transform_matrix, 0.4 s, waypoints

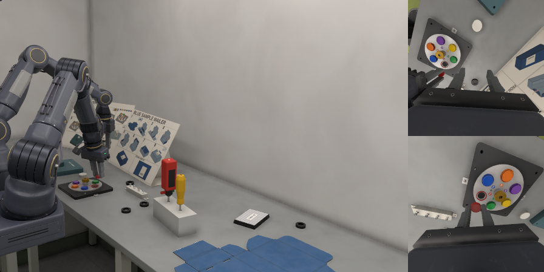R 445 145 76, 19 7 -98, -37 93 0, 24. L 531 251 152, 0 0 -100, 89 46 0, 51. Base. Camera -340 -1339 651, 66 71 -24, 74 -67 4
right matrix: -0.911 -0.367 0.186 0.445 -0.360 0.930 0.075 0.145 -0.200 0.001 -0.980 0.076; gripper: 0.024
left matrix: -0.455 0.890 0.002 0.531 0.890 0.455 0.000 0.251 0.000 0.002 -1.000 0.152; gripper: 0.051
base: 0.000 0.000 0.000

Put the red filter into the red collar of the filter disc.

right matrix: -0.854 -0.492 0.167 0.434 -0.482 0.870 0.101 0.159 -0.195 0.005 -0.981 0.066; gripper: 0.019
left matrix: -0.451 0.892 0.001 0.530 0.892 0.451 0.000 0.251 -0.001 0.000 -1.000 0.151
